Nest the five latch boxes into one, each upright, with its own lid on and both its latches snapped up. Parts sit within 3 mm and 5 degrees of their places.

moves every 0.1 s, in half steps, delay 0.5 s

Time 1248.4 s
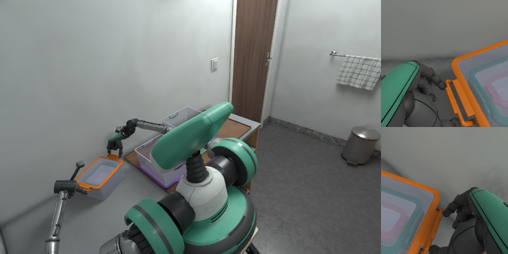C533 R379688475485591461406500535034t515513624i515581625m506544574r490540566l479539559e489651460 L357688413515591540594500466034t515487624i515420626m506456574r490460566l479461560e394664304

R497498489t502500501i501500500 L505498511
R496498487 L508498514
R495498486t504500501 L510498516
R493498482t505500500i502499500 L508500517t504500500
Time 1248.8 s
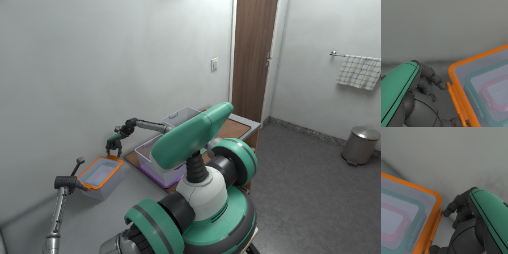C533 R378686473485591461406500535034t513513624i514581625m506544574r490540566l479539559e489650460 L357686416515591539594500466034t515487624i515420626m506456574r490460566l479461560e394665307

Rt506500500i503499500 L510500516i503501500
Rt507500500 Lt506500500
Rt508500500 Lt507500500
Ri504499501 Lt508500501i504502501
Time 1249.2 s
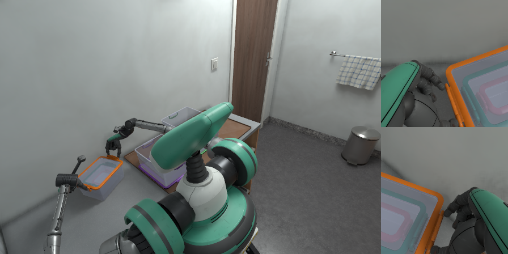C533 R378686473485591461407500535034t512513625i513581625m506544574r490540566l479539559e489650460 L357685417514591539594500466034t511486624i513419625m506456574r490460566l479461560e393665309

Rt509500500 Lt509500501
R495498483i504498501 L508500511
Rt510500500i505498500 Lt510501501i505502500
hold
Rt511500500 Lt511500500i505502500
R495498483 L510500510t511500500
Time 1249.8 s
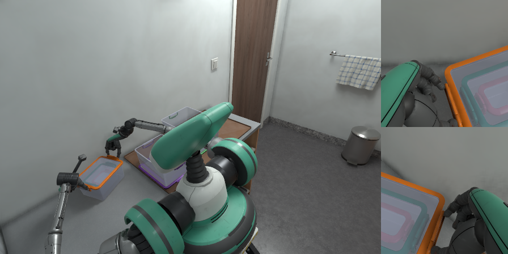C533 R378686473485591462407500536034t512513624i513581625m506544574r490540566l479539559e489650460 L358685418514591539594500467034t511486624i513419625m506456574r490460566l479461560e393665310

R496498484t511501501 L510500507t512500500
R496498487t511501501i504498501 L507500504
R499498490 L506500503
R497498491i503498501 L504498501
R499498496t510502500 L506498500t510499500
R500498497t509502500 L503498497
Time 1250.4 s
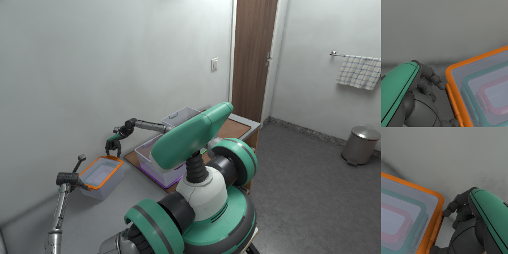C533 R378686473485591462407500536035t513513624i515581625m506544574r490540566l479539559e490650460 L357685417514591539594500467034t513487624i515419625m506456574r490460566l479461560e393665309

R501498501 L502498493t508498500
R503490506t507502500i500499500 L499492490t506498500
R504480510t505502499i498501499 L496482487i497499500
R506468509t502501499i497501499 L497470489t502499500
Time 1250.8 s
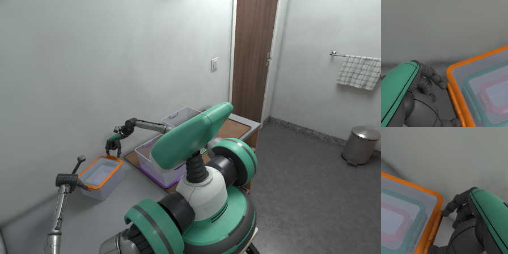C533 R378686474485591461406500535035t516512625i517580626m506544574r490540566l479539559e489650460 L357686416514591539594500466035t516488624i517420625m506456574r490460566l479461560e394665308

R506462506t495500500 L499462493t495500500
R503468503t492498500i498501500 L500466497t493501500
L500482500t493501500
R500496500t496499500
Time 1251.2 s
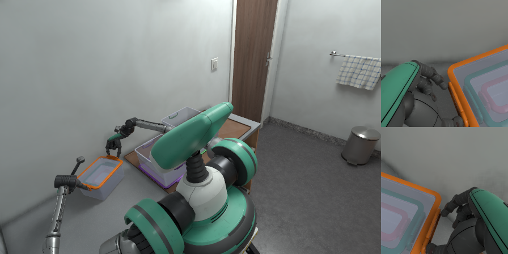C533 R379685475485591461406499534032t522514625i518579626m506544574r490540566l479539559e489649460 L357685415515591540594500465033t522486625i518421625m506456574r490460566l479461560e394664306

hold
hold
hold
hold
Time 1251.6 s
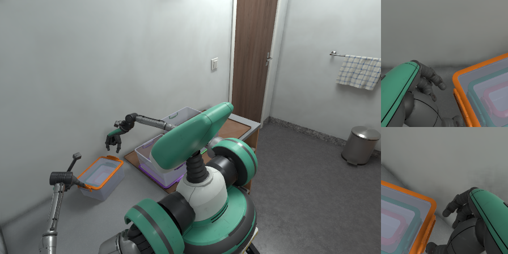C533 R379679476485591461406499535033t518514624i515580625m506544574r490540566l479539559e489647460 L357678413514591540594500466033t518486625i515420625m506456574r490460566l479461560e393663307

R508492503503498500500
R521482507504496499500
R539468512509492497500
R556456518513490499500e553482540
R576452524517486497500
R589456528521482496500
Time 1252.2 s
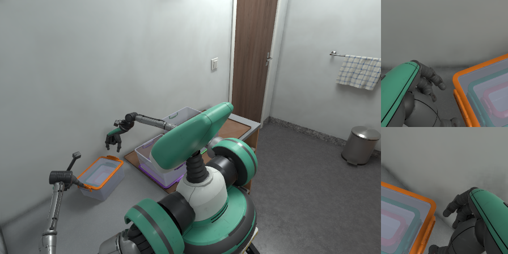C533 R380678476485591461406499535034t515513624i515580625m506544574r490540566l479539559e489647460 L357678414515591540594500466033t515487625i515420625m506456574r490460566l479461560e393663307

R596470530523480495500
R600482531523480495500
R603496534524480493500e587498532
R603504534524480493500e589500525
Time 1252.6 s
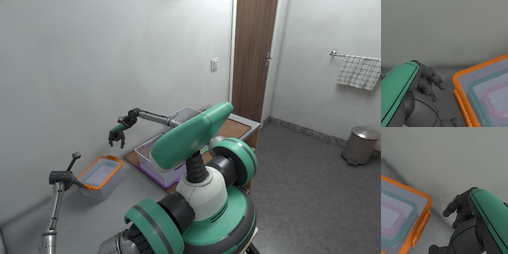C533 R389671479488594467404498529034t515513624i515580625m506544574r490540566l479539559e500644468 L356678414515591540594500466033t515487625i515420625m506456574r490460566l479461560e393662307

R594508531521480496500e582504518
R580508525518484496500
R558508516513488496500
R537506512509492497500
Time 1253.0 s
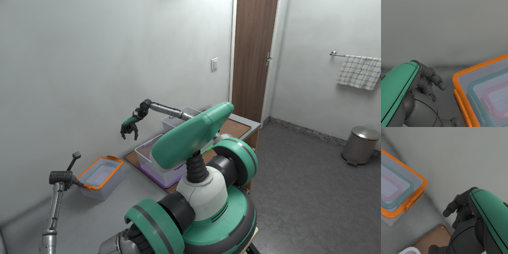C533 R409666486494598483401497515034t515513624i515580625m506544574r490540566l479539559e518643476 L356678414515591540594500466033t515487625i515420625m506456574r490460566l479461560e393663307

R517502506
hold
hold
hold
